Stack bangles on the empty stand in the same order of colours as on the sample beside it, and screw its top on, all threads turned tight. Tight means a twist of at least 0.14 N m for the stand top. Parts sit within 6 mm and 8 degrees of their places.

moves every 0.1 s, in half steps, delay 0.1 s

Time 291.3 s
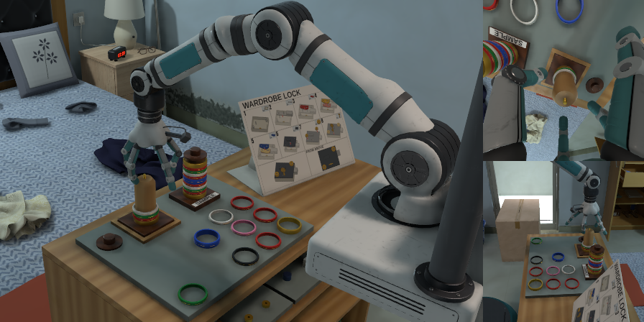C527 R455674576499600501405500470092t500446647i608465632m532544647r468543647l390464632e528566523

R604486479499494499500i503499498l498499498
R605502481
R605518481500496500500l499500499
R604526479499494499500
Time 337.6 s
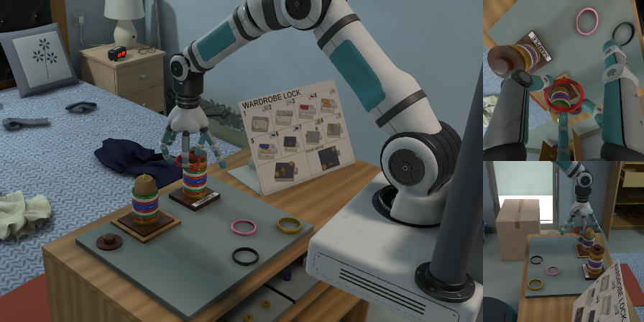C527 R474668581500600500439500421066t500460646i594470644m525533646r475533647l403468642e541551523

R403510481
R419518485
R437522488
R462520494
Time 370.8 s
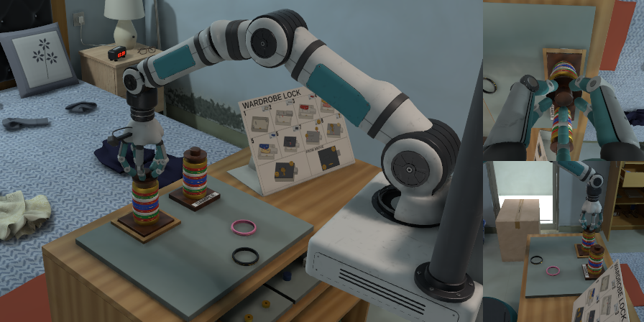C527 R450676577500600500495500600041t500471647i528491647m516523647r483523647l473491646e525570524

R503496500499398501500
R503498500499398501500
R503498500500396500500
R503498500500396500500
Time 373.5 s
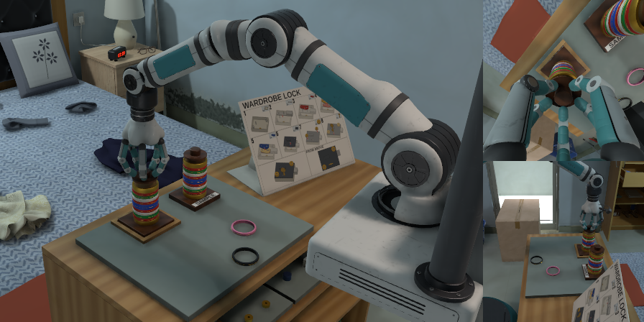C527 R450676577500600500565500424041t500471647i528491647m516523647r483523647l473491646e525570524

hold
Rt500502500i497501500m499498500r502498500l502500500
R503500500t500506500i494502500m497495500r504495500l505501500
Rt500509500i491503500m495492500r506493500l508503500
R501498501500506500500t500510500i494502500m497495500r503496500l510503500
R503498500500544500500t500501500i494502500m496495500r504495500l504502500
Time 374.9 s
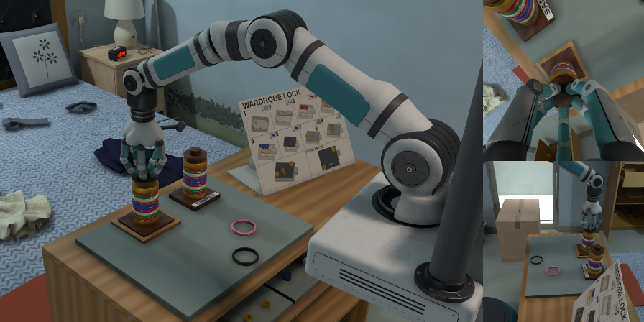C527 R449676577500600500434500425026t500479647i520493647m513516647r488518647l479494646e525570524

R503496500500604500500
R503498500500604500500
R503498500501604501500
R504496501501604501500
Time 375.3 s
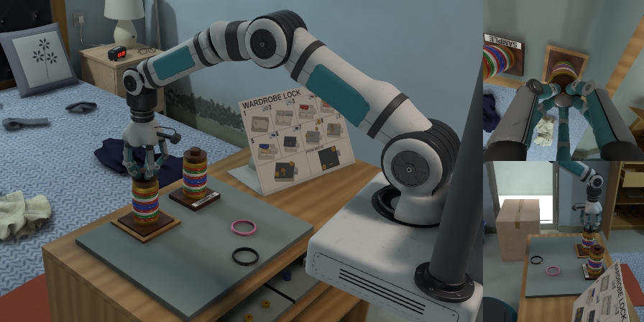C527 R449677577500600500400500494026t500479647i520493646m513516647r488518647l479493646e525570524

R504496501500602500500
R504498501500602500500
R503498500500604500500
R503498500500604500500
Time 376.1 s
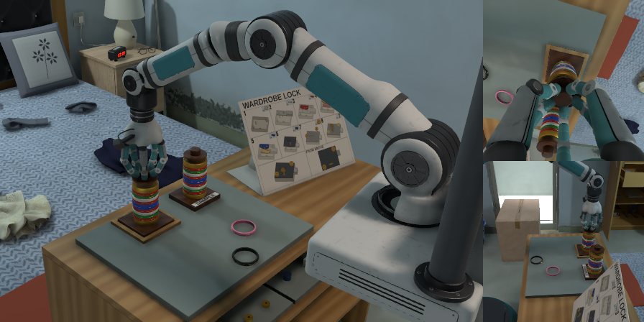C527 R449677577501600500496500600026t500479647i520493646m513516647r488517647l479493646e525570524

R504496498501604501500
R504496498501604501500
R503498500500604500500
R503498500500604500500
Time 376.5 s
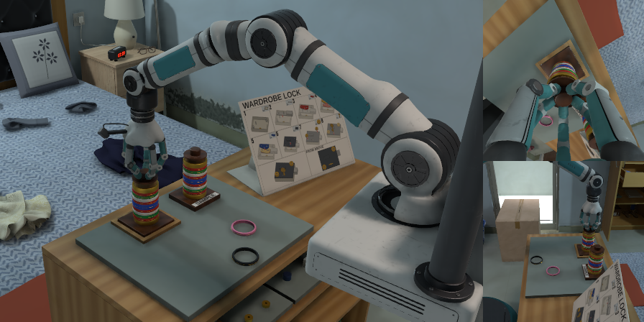C527 R449677577500600500569500573026t500479647i520494646m512517647r487517647l479493646e525570524

R503498500500604500500
R504496498500602500500
R504496498500602500500
R503498500500604500500
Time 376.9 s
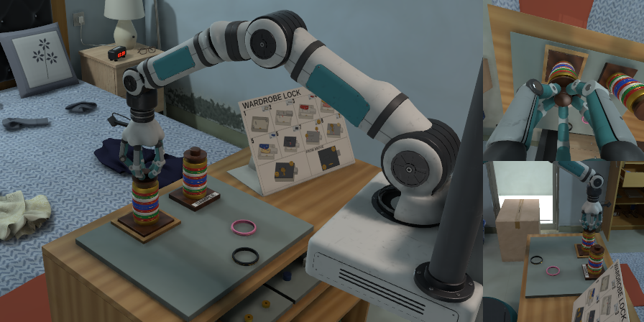C527 R450677577501600500600499503026t500479647i520494646m512517647r487517647l479493646e525570524

R503498500500576500500
R503496500500534500500
hold
hold
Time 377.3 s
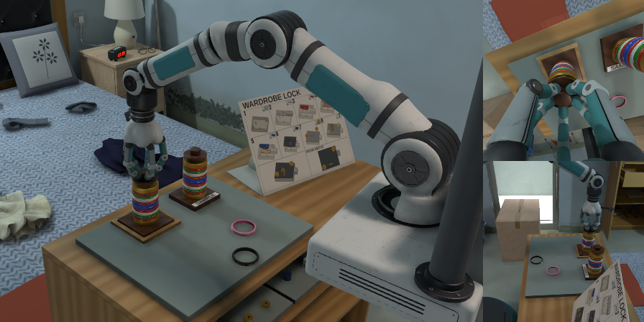C527 R450677577501600500591499459026t500479647i520494646m512517647r487517647l479493646e525570524

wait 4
R501494499t500508496i490504495m492492495r507490494l510503495
Rt500502499i497501499m498498499r502497499l503501499
Rt500499500i501500500m501500500r500501500l499500500
R503494500
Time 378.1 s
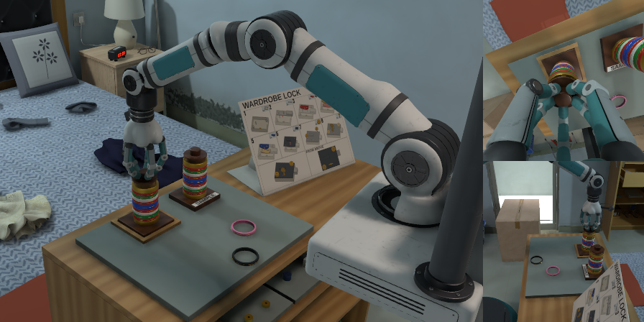C527 R449676577501600500591499459028t500478647i520493647m513517647r487518647l479493647e525570524

Rt500499499m500500499r500500499
R503496500501494501500i500500499m500500499r499500499l499499499
R503498500501458501500t500497500i503499500m501503500r498502500l497499500
R503498500499420501500t500495500i506498499m503506499r496505499l495498500
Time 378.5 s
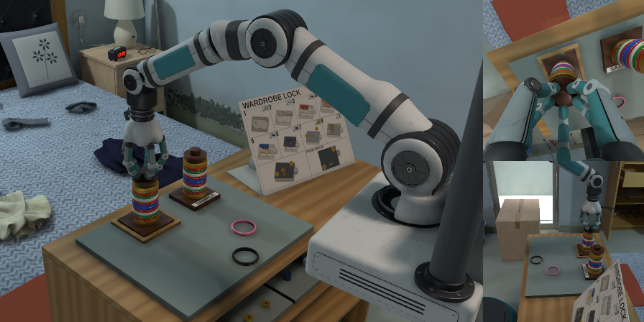C527 R449676577500600500594500465031t500477646i522493647m514519647r486519647l478492646e525570524

R503498500499404499500r497504500
R503498500500402500500t500497500i503499500m502503500
R503498500500400500500r500501500l499500500
R504498501500400500500
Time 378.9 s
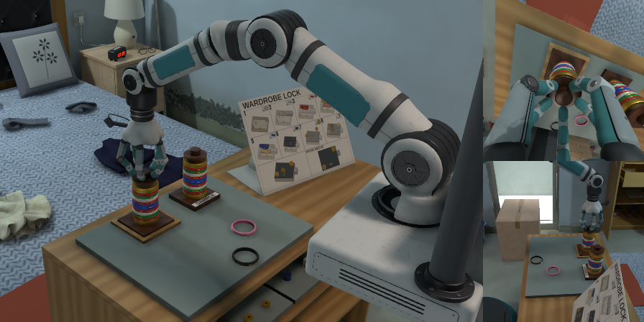C527 R449676577500600500593500536041t500472646i527492646m517524646r483523647l473491646e525570524

R503498500499400501500m500499500
R503498500499402501500
R503498500500402500500
R503498500500400500500
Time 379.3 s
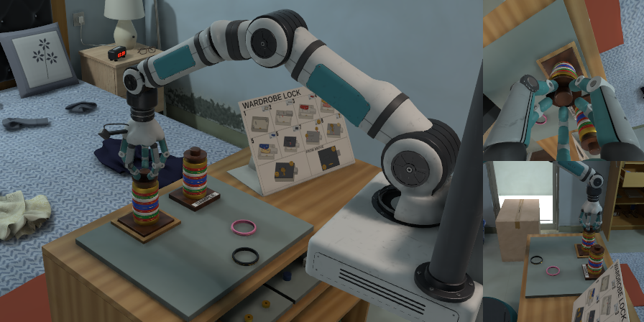C527 R449676577500600500543500590041t500471646i527492647m517523647r483523646l473491646e525570524

R503498500500400500500
R503498500500402500500
R503498500500402500500
R503498500500400500500
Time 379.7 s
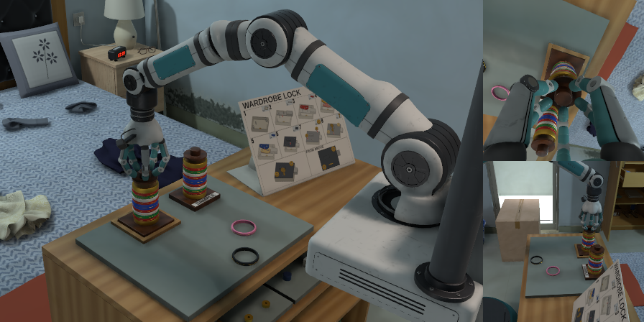C527 R449676577500600500469500595041t500471646i527492647m517523647r483523646l473491646e525570524

R503498500500400500500
R503498500500402500500
R503498500500402500500
R503498500500400500500
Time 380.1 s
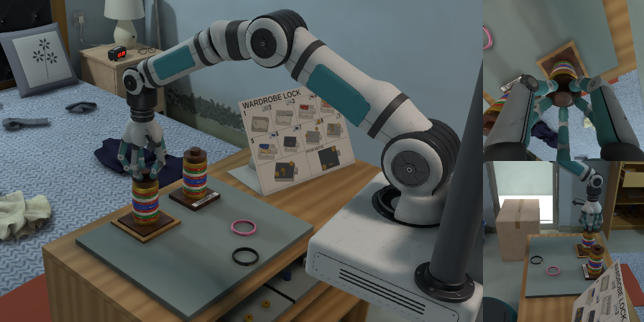C527 R449676577500600500412500547041t500471646i527492647m517523647r483523646l473491646e525570524

R503496500500400500500
R503496500500408500500
R503498500500444500500
hold
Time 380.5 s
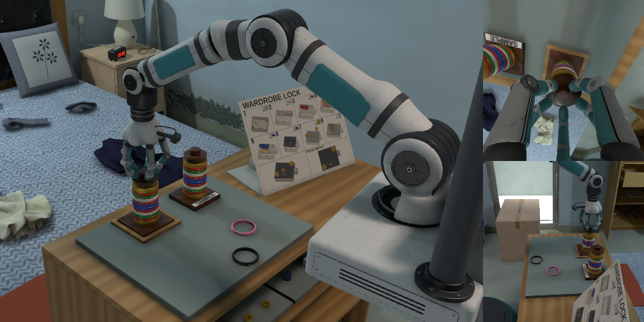C527 R449676577500600500402500479041t500471646i527492647m517523647r483523646l473491646e525570523

R503498500500498500500
hold
Rt500501500i498500500m499499500r501499500l501500500
Rt500505500i495501500m497496500r503496500l504502500
R503500500t500508500i492502500m495493500r505493500l507503500
Rt500510500i490503500m494491500r506492500l510503500
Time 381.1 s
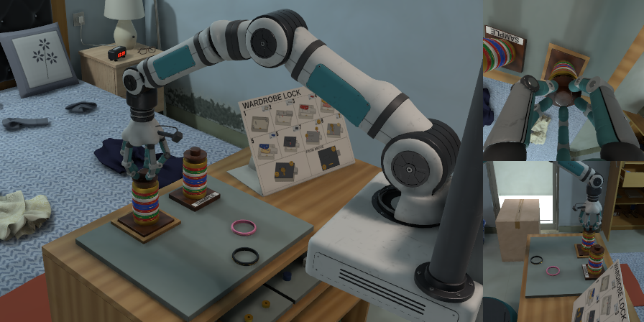C527 R449676577500600500403500476038t500473646i526492647m516522647r484522646l474491646e525570523

R503500500500506500500t500502500i496501499m498497499r502497499l503501499
R503498500499540501500t500504497i493502496m496494496r504494496l507502496
R503500500499578501500t500508494i488504492m492490492r507489492l512504492
R504498501500594500500t500510494i487505492m491489492r508488492l514504492
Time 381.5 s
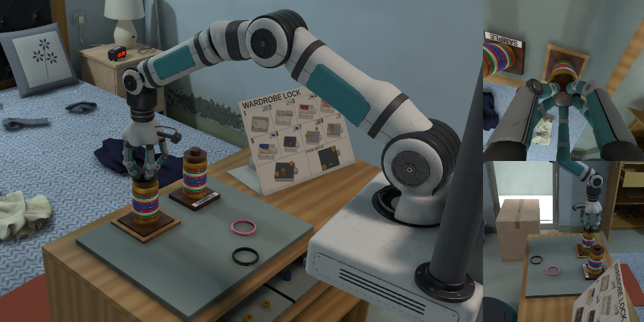C527 R449676577500600500401500489028t500477647i520493647m513517647r487518647l478494647e525570524

R503496500500598500500m492490493r507489493l513503493
R503496500500598500500
R503496500500598500500
R503496500500598500500i488505493l512502494
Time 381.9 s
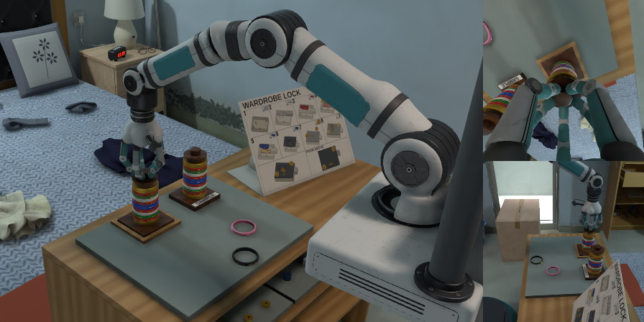C527 R449677577500600500419500559026t500479645i520493646m513516646r488517646l479494645e525570524

R503496500500596500500
R503496500500596500500
R503496500500598500500
R503496500500598500500
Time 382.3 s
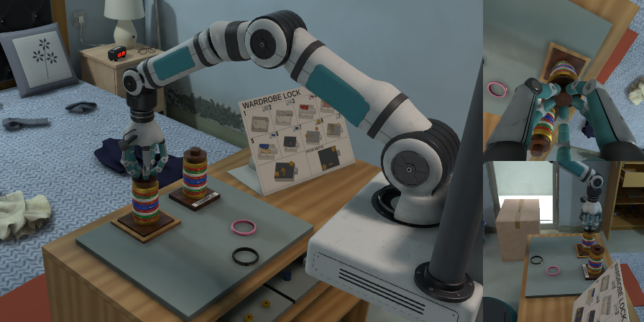C527 R449677577500600500480500598026t500478645i520493646m513516646r488517646l479494646e525570524

R503496500500598500500
R503496500501598501500
R503496500501598501500i488506494m491491494r506488494l513502494
R503496500500598500500
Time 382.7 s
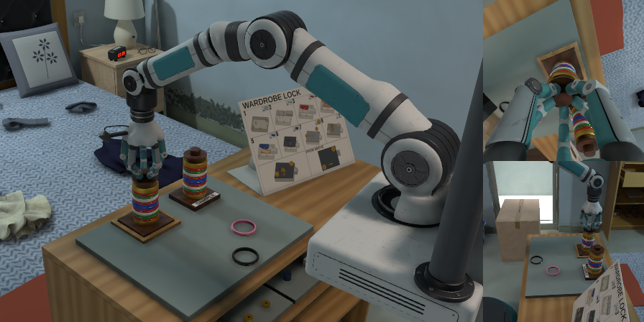C527 R449677577500600500552500585026t500478645i520492646m513516646r489518646l479494645e525570524

R503496500500590500500i489509494m489493494r503487494l513499494
R504496498500556500500t500508496m488494493r502485493l514496493
Ri491511494m487494494
R503498500500504500500
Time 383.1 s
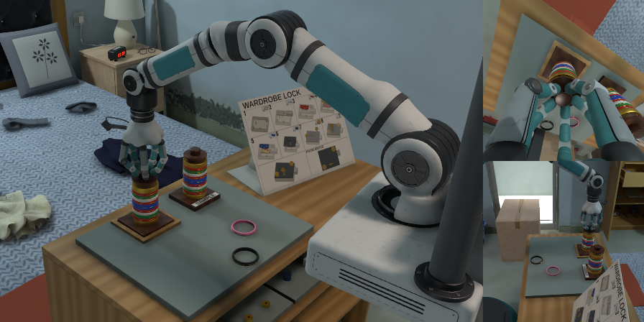C527 R449676577500600500591500541026t500478645i519491646m514516646r489518646l479495645e525570524

hold
Rt500506497i491506495m492494495r503490495l510500496
R503496500t500502499i497502499m497498499r501496499l503500499
Rt500499500i500499500m501500500r500501500l499500500
R503496500
Rt500499500i501500500m500501500r499500500
R503496500m500501500r499500500l499500500
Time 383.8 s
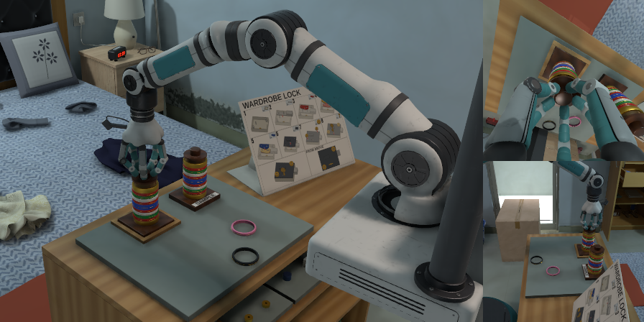C527 R449676577501600500592499539030t500477646i521491647m515517646r488519646l478493646e525570524

R503494500t500497499i503499499m501503499r498502499l497499499
R503480500t500493500i508498499m504507499r495507499l493497500
R504464498t500490501i511497500m506509500r493509500l490496501
R508440500t500488501i513497501m507511501r492510501l488496502
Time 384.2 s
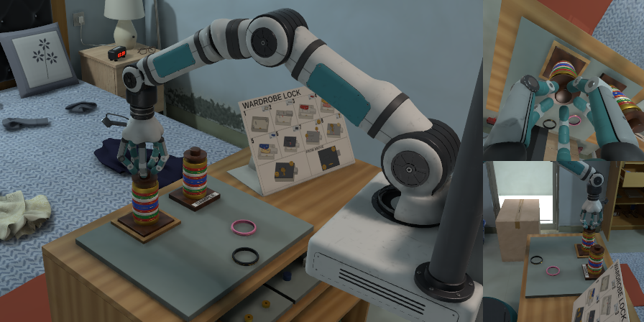C527 R449674577501600500592500539039t500472646i526490646m517521645r485523645l474491645e526569523

R515422498t500488501i512497501m507511501r492510501l487496501
R535418497t500488500i512497500m507511500r492510500l487496500
R556428495t500488500i512497500m507510500r492510500l488496500
R573448494t500488500i512497500m507510500r493509500l488496500
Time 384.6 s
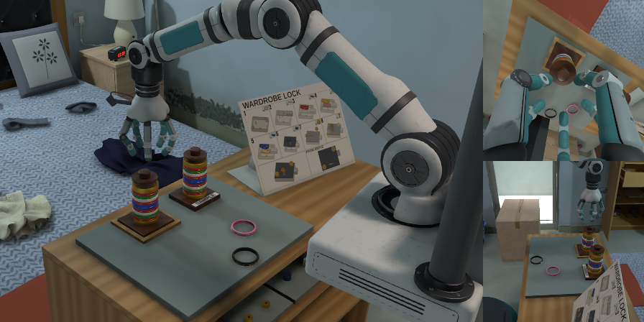C527 R455658576500600500592500539070t500457647i540486647m525534646r475535646l459486646e531559521

R580468493m505508500r494507500
R575484493
R561492494i503499500
R541496497
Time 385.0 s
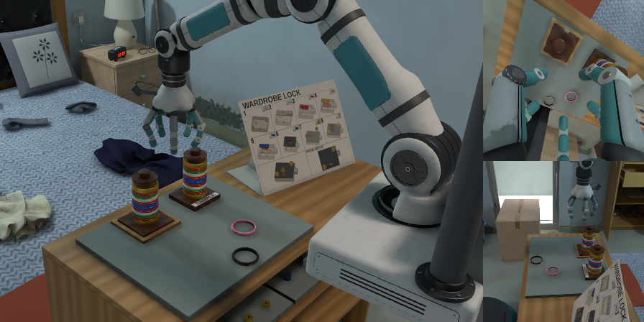C527 R471652575500600500592500539090t500447647i550484647m531543646r469542646l449483646e542546517

R525498496
R513498498
hold
R503498500
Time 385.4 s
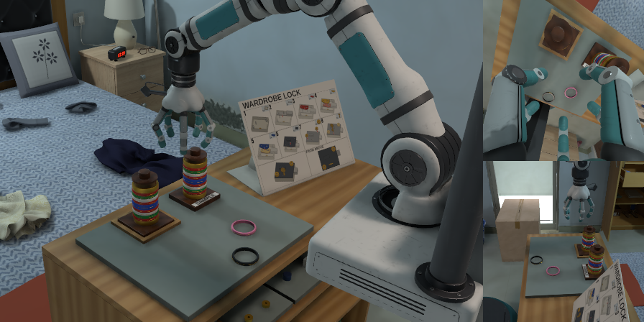C527 R475651574500600500592500539091t500447647i551484647m531543646r468543646l449483646e545543516

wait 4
R503500500
hold
hold
hold
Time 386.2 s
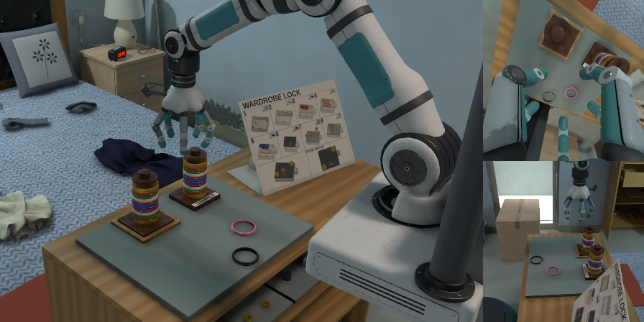C527 R475652574501600500592500539091t500447647i551484647m531543646r468543646l449483646e545543516

hold
hold
hold
hold
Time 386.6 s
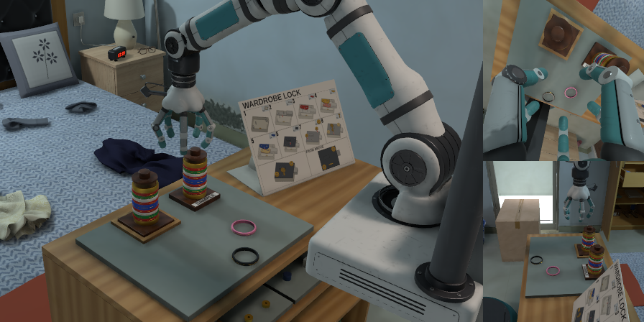C527 R475652574501600500592500539091t500447647i551484647m531543646r468543646l449483646e545543516

hold
hold
hold
hold
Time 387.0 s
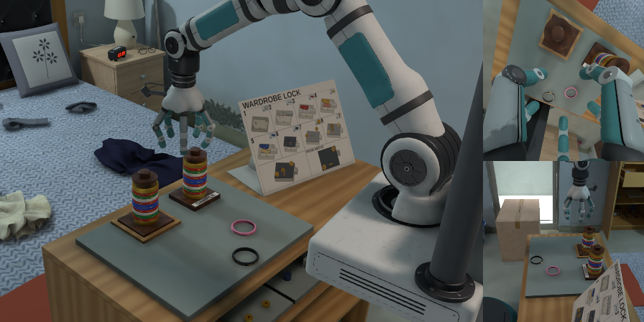C527 R475652574501600500592500539091t500447647i551484647m531543646r468543646l449483646e545543516

done
